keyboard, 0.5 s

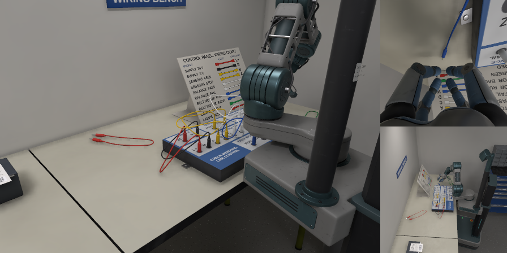R 340 406 1231, -24 83 51, -89 -40 24, 23, tips 0 -21 157, 21 0 157, 0 21 158, -21 0 157. Base. Camera 1317, 0 41 91, 100 0 0

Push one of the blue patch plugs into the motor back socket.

> a3 f21 w6 k1 e4
